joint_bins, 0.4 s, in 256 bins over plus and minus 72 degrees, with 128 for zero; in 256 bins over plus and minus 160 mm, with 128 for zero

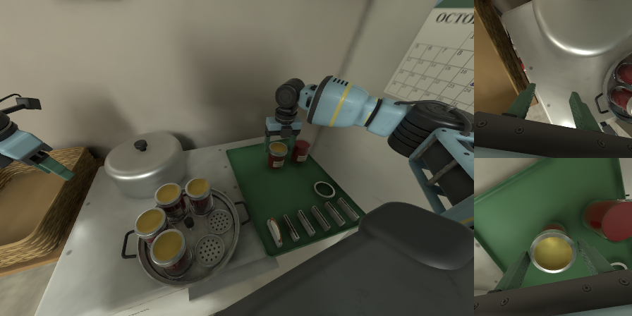R joints 112 54 -88 85 88 -90 49, 557 -378 102, 1 0 -100, -33 -95 0, 81. L joints 139 38 -115 80 -69 76 -6, 606 255 203, 13 -11 -99, -67 -74 -1, 58. Torso joints 431. Base. Camera 177 -34 497, 67 -30 -68, -41 -91 0

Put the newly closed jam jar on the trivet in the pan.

127 128 128 128 128 129 127 142 128 128 128 128 128 128 128 134 128 128 128 128
